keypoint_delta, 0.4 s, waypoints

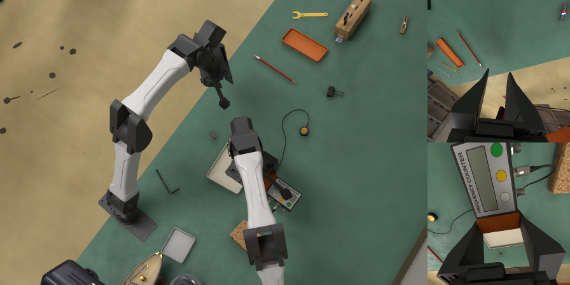R -31 1470 500, 5 100 5, -62 7 -78, 62. L -138 1401 785, 26 92 29, -94 31 -13, 33. Camera 1568, -11 91 39, 99 12 0

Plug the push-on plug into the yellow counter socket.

R457511519465502506547498492 L497500507497500499498502498
